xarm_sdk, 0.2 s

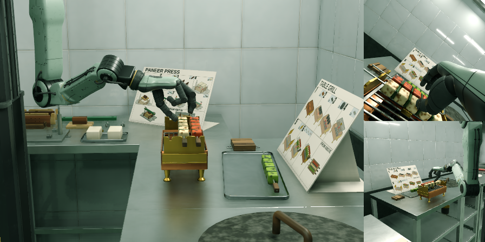R 506 -187 190, 48 -2 -88, 88 -2 48, 36, tips 19 28 149, 31 84 150, 8 84 149, -13 48 79. Base. Camera 422 -1759 529, 5 97 -23, 100 -6 -1
arm.set_servo_cartesian([506.3, -187.1, 189.6, 151.2, 0.5, 88.5])
arm.set_gripper_position(266)
arm.move_thumb(19.3, 28.4, 148.7)
arm.move_index(30.7, 83.7, 150.3)
arm.move_middle(7.8, 83.5, 149.4)
arm.move_ring(-13.4, 48.0, 79.5)
base.move(0.0, 0.0, 0.0)

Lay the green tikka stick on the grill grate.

arm.set_servo_cartesian([516.8, -188.7, 202.4, 151.6, 1.5, 88.5])
arm.set_gripper_position(267)
arm.move_thumb(19.4, 28.5, 148.8)
arm.move_index(30.7, 83.6, 150.3)
arm.move_middle(7.8, 83.6, 149.4)
arm.move_ring(-13.4, 48.0, 79.6)
